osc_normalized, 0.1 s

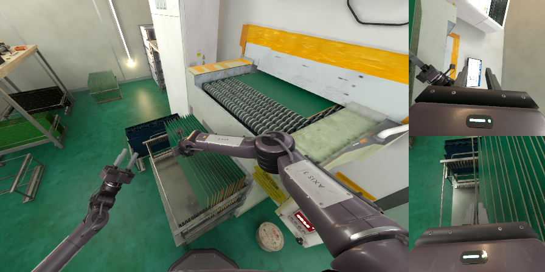R 658 125 705, 59 31 -75, 47 -88 1, 7. L 514 305 854, 75 -43 50, -25 50 83, 40. Base. Head -2 44. Camera 137 0 1320, 71 -2 -70, -3 -100 0

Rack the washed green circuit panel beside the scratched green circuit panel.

[0.000, 0.000, 0.000, 0.000, 0.000, 0.000, 0.80, 0.000, 0.000, 0.000, 0.000, 0.000, 0.000, 0.26, 0.000, 0.000, 0.000, 0.000, 0.000]
